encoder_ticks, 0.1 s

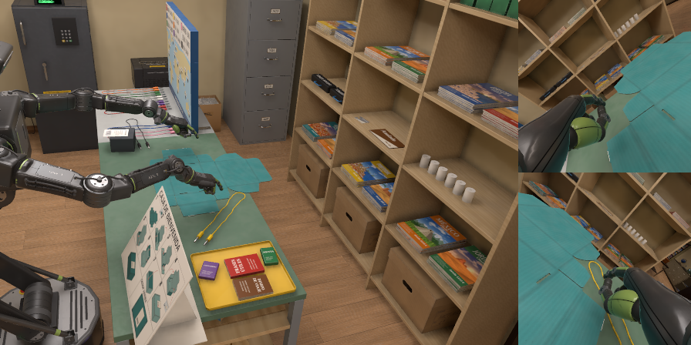R joints 73 21 -75 52 46 -44 36, 737 -157 908, 20 2 -98, 98 10 20, 0, tips 33 79 94, 29 110 121, 5 40 64, -10 37 59, -22 37 54. L joints 75 37 -80 53 65 -33 21, 736 310 925, 26 -4 -97, -96 6 -26, 0, tips 33 -78 95, 29 -110 121, 5 -40 64, -10 -37 59, -22 -37 55. Torso joints 429. Base. Camera 380 -1536 1899, 33 79 -52, 94 -34 7
2875,2285,1198,2642,2567,1547,2454,0,33,79,94,29,110,121,5,40,64,-10,37,59,-22,37,54,2903,2474,1141,2655,2782,1673,2284,0,33,-78,95,29,-110,121,5,-40,64,-10,-37,59,-22,-37,55,429,0,0,2048

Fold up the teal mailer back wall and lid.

2860,2286,1196,2644,2538,1569,2475,0,33,79,95,29,110,121,5,40,64,-10,37,59,-22,37,54,2884,2465,1142,2637,2779,1693,2280,0,34,-78,95,29,-110,121,5,-40,64,-10,-38,59,-22,-37,55,429,0,0,2048
